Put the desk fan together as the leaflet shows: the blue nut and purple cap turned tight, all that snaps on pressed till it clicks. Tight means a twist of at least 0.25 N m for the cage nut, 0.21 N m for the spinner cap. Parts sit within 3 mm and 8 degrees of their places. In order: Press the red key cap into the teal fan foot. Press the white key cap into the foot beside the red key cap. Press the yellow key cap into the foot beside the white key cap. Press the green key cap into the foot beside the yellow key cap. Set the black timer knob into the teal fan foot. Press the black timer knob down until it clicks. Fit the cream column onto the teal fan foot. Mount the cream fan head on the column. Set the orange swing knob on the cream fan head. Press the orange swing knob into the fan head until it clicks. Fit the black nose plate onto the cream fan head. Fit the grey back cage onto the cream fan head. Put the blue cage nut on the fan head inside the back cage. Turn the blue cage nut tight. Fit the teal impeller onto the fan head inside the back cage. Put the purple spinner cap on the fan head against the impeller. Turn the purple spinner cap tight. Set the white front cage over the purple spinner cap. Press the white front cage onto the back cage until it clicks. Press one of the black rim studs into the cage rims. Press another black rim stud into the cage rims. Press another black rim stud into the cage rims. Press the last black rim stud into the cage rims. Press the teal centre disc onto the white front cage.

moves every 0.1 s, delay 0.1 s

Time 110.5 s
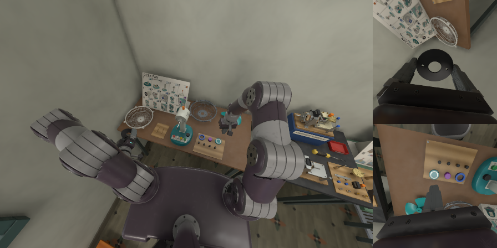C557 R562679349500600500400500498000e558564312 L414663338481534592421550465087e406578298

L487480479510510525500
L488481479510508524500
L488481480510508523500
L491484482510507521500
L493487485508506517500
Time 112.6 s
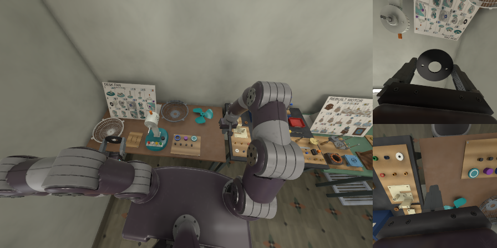C557 R562679349500600500400500499000e557564311 L405650323492501600400500492087e397582264

B506467450
L499500499 B504477465
B502489482
hold
hold
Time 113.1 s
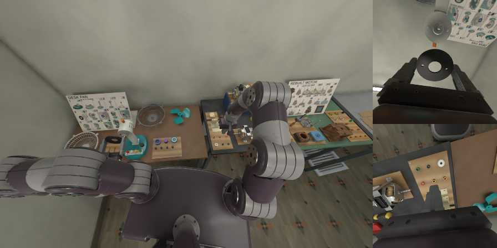C557 R561680349499600500400499498000e555563311 L404649324491501600400499491087e395582264

hold
hold
hold
hold
hold
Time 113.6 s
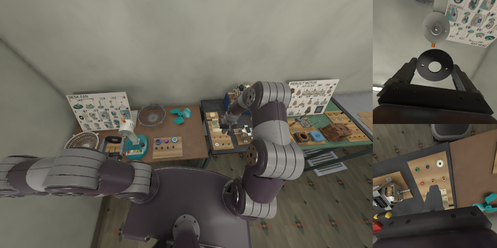C557 R562679349500600500400500498000e558564312 L405650324492501600400500492087e397582265

hold
L503508491500497499500
L506520483500494498500
L507535483501495500500
L506545491501500502500
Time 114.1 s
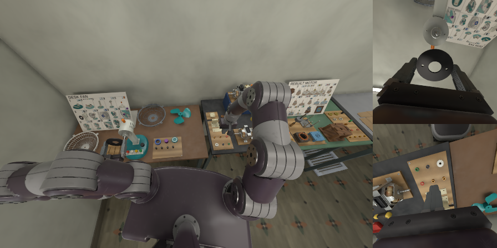C557 R562679349500600500400500498000e558564312 L406654320487501599401501487087e397587260

L504540509500504501500
L502527525498506500500
L500513533498504500500
L499504532
L499499525
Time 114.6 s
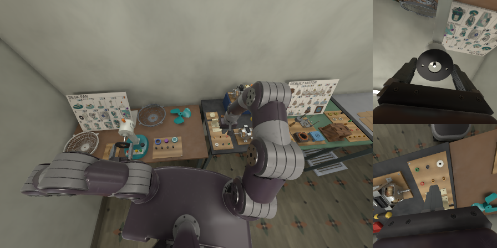C557 R562679349500600500400500498000e558564312 L408671327493500600400500493087e394605269

L499497516
L500497508
hold
hold
hold
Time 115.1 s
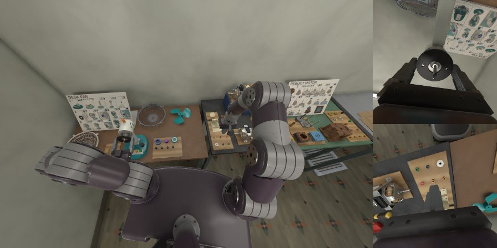C557 R562679349500600500400500498000e558564312 L407671335492500600400500492087e394605280

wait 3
L499498504501499501500
L499497510502498501500
L499498511
L500499508
L500499504
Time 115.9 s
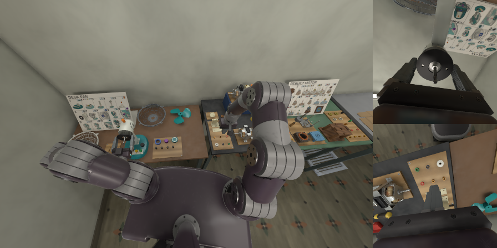C557 R562679349500600500400500498000e558564312 L406670338491498600400500491087e395605284

hold
hold
hold
hold
L501499502
L500498505
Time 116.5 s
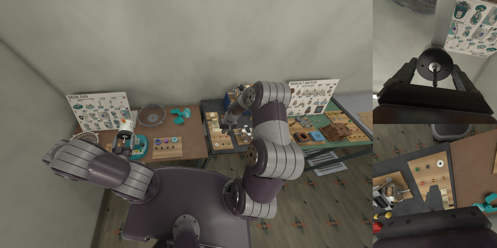C557 R562679349500600500400500498000e558564312 L406670340491498600400499491087e396605286

L500498505
L500499504
hold
hold
hold
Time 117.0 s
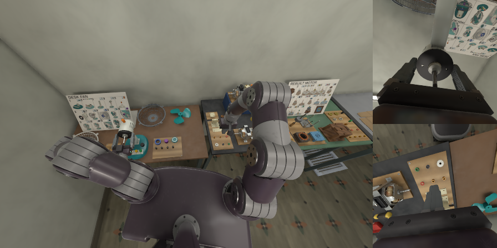C557 R562679349500600500400500498000e558564312 L406670342491498600400500491087e397605289

hold
hold
L502498498
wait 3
L500499502
L500498505
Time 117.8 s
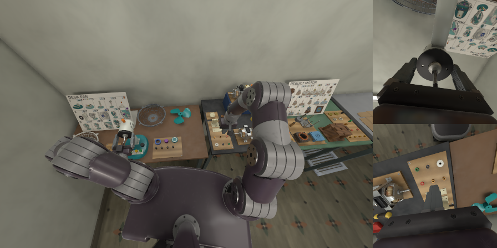C557 R562679349500600500400500498000e558564312 L406670342491498600400500491087e397605289

L500498506
L500498504
hold
L501499500
hold
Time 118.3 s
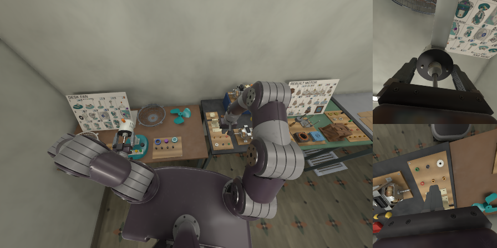C557 R562679349500600500400500498000e558564312 L406670344491499600400500491087e397604291

hold
hold
L501498499500500501510
hold
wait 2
L501499492
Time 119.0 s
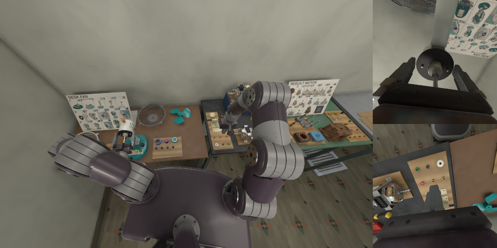C557 R562679349500600500400500498000e558564312 L406670345491499600400499491094e398604292

L503500481500499499500
L505501475497497496500
L506504477491494491500
L508507483486491486500
L511509487483490483500
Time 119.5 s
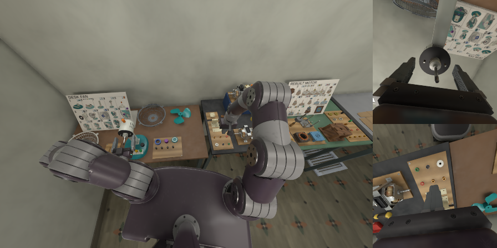C557 R562679349500600500400500498000e558564312 L407671337486505599401504486094e396603284

L512510491482490482500
L513510493482491481500
L516510496483492481500
L518510500483493481500
L521510507483492480500
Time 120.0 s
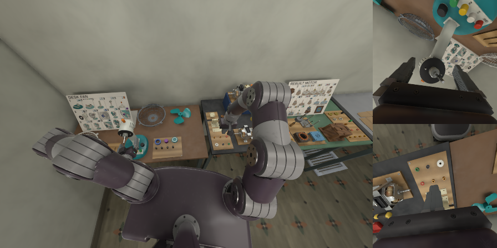C557 R562679349500600500400500498000e557564312 L413676332478541588411528465094e401590291

L525510515483491480500
L528510524486488481500
L530509532490483483500
L531506536494480485500
L529504534498477486500
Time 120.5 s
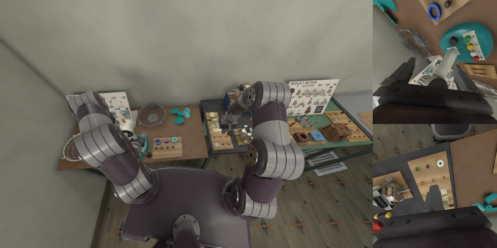C557 R562679349500600500400500498000e557564311 L426682342482569570433543439094e426577319

L526503529500476488500
L523503524501475489500
L520503521502474490500
L518504519502474492500
L517506519502474492500
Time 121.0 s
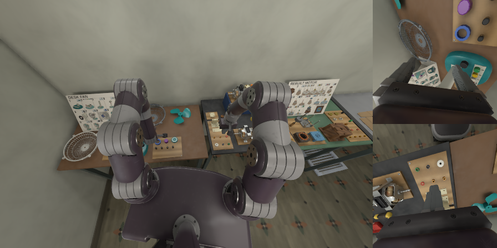C557 R562679349500600500400500498000e557563311 L439685357470576558476553419094e457572328

L516508520503474492500
L515509522504474493500
L514510523504475493500
L513511525504475492500
L512513528504474492500
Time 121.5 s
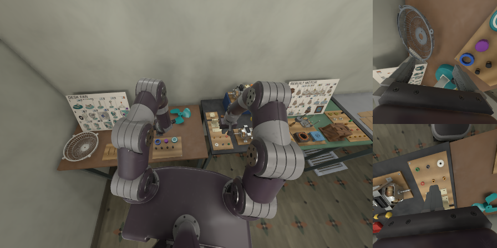C557 R562679349500600500400500498000e557563311 L447690369456578544523557421094e471576332

L512515531504474492500
L512517533505474492500
L511518535505475492500
L510519537504476492500
L509518535503479492500
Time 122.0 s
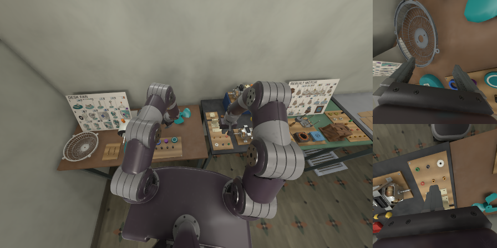C557 R562679349500600500400500498000e557563311 L454698386451582528563556446094e475588339

L506517530503482493500
L502514522503487495500
L498513512502493497500
L496509504501497499500
hold
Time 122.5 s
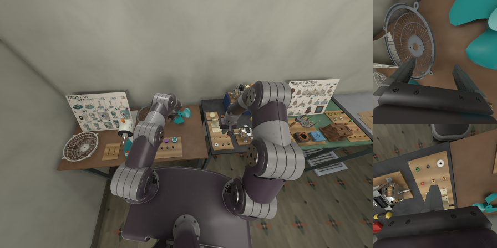C557 R562679348500600500400500498000e557563311 L457707400453587518581550469094e474606344

hold
L499499499
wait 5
L499499499
hold
hold
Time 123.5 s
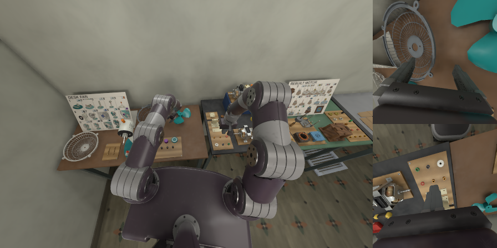C557 R562679348500600500400500498000e557563311 L456708400453587518581550470094e474607344

L499499499
hold
L500499499500500500460
L500499499500500500460
L500499499500500500460
L500499499500500500471
hold
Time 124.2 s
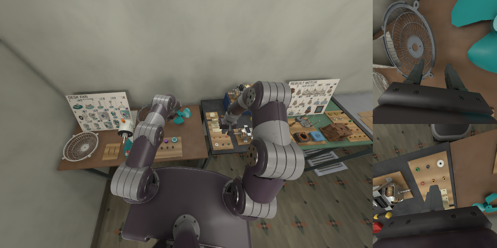C557 R562679348500600500400500498000e557563311 L456708400453587518581550470038e474607344

hold
L499499500
L495503502
L491507505
L490510505
L491512503
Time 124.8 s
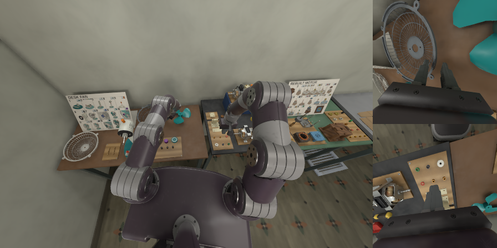C557 R562679348500600500400500498000e557563311 L454710402453587517581550470032e472610344

L492513502
L493512502
L494510501
L495508501
L497504500
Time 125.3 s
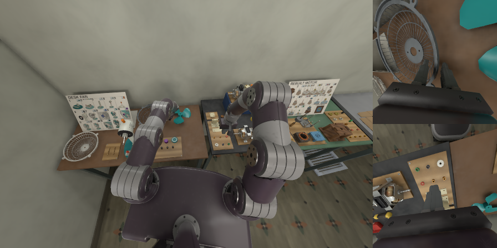C557 R562679348500600500400500498000e557563311 L450717403453587517581550470032e470618345

L499501499
L500499499
hold
L500499499500500500468
hold
hold
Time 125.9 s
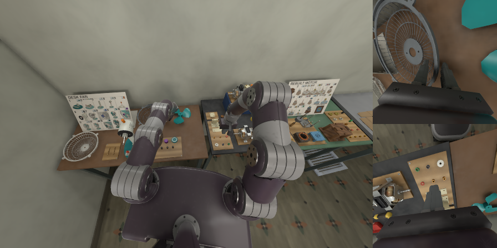C557 R562679348500600500400500498000e557563311 L450718404453587517581550470027e469620344

hold
L500497499
L500489499
L500481499
L500475498
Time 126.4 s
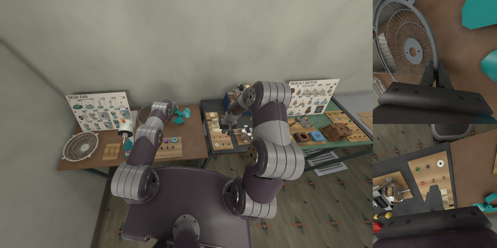C557 R562679348500600500400500498000e557563311 L450717404453587518581550470013e469618344

L500473498
L500477499
L500485499
L500492499
hold
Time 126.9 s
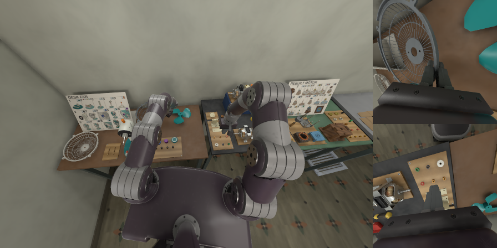C557 R562679348500600500400500498000e557563311 L450706404454587517581550469013e469607345

hold
L499499499501500501500
hold
hold
hold
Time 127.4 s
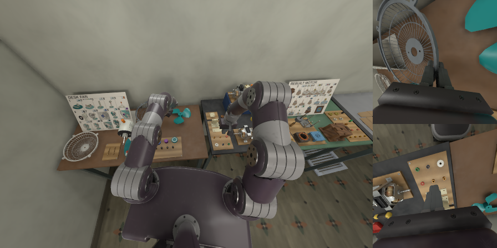C557 R562679348500600500400500498000e557563311 L449706404453587518581550470013e469606345

L503494495501505503500
L505489491501510504500
L508483486501517506500
L510480482501521507500
L513479481500524508500
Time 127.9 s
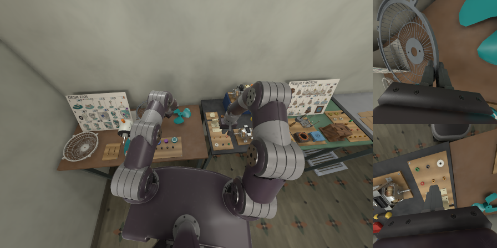C557 R562679348500600500400500498000e557563311 L451702401452584526573554459013e471599343

L512479481500525509500
L512479482500526509500
L512479483499526509500
L513480485499526509500
L512481486499525509500
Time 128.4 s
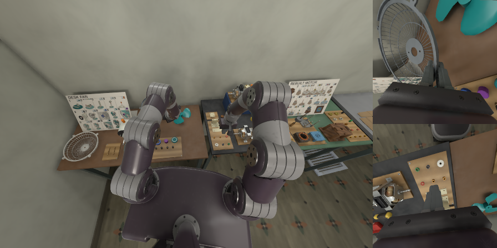C557 R562679348500600500400500498000e557563311 L458692392458577548539563433013e476584336

L512481487499525509500
Re500501500 L511481488498526509500e499481492
L511482489498526509500
L511483490499525508500
L510483491499525508500
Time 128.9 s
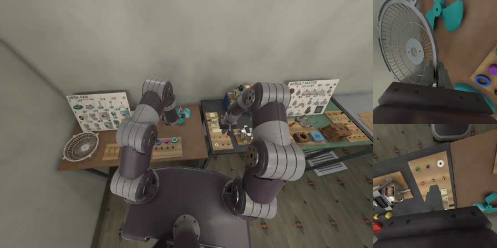C557 R562680349500600500400500498000e557564311 L465683385473573563493563423013e476574330

L510483492499526508500
L510483494500526508500
L510483495501526508500
L510483495502526507500
L510483495502526507500
